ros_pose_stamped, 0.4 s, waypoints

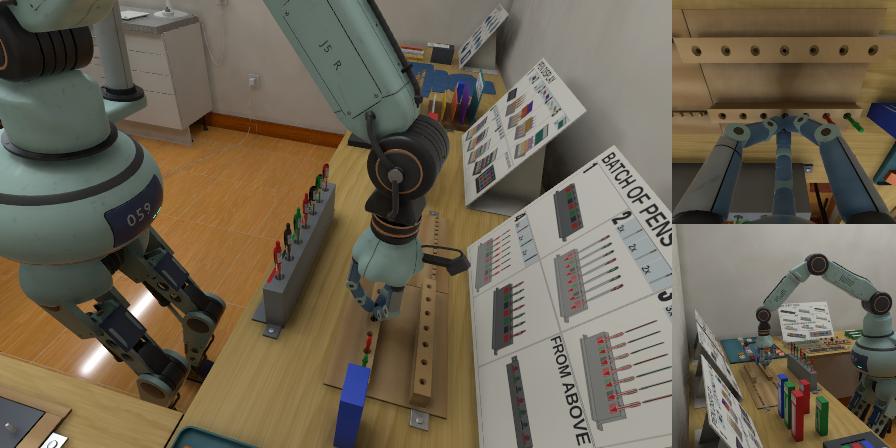R 552 -103 840, 0 0 -100, -51 -86 0, 0, tips 0 -8 146, 6 3 146, -9 5 146. Base. Camera 548 -459 1270, -15 77 -62, 97 24 6
pose: {position: {x: 0.5515, y: -0.1035, z: 0.8402}, orientation: {x: -0.964, y: 0.264, z: 0.000, w: 0.001}}
gripper: {position: 0.0004}
thumb: {thumb_x: 0.0000, thumb_y: -0.0078, thumb_z: 0.1460}
index: {index_x: 0.0062, index_y: 0.0031, index_z: 0.1462}
middle: {middle_x: -0.0087, middle_y: 0.0047, middle_z: 0.1463}
base: {forward: 0.0000, left: 0.0000, turn_left: 0.000}

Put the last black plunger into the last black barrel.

pose: {position: {x: 0.5495, y: -0.1025, z: 0.8633}, orientation: {x: -0.964, y: 0.264, z: 0.000, w: 0.001}}
gripper: {position: 0.0000}
thumb: {thumb_x: 0.0000, thumb_y: 0.0022, thumb_z: 0.1406}
index: {index_x: -0.0066, index_y: -0.0035, index_z: 0.1384}
middle: {middle_x: 0.0045, middle_y: -0.0027, middle_z: 0.1378}
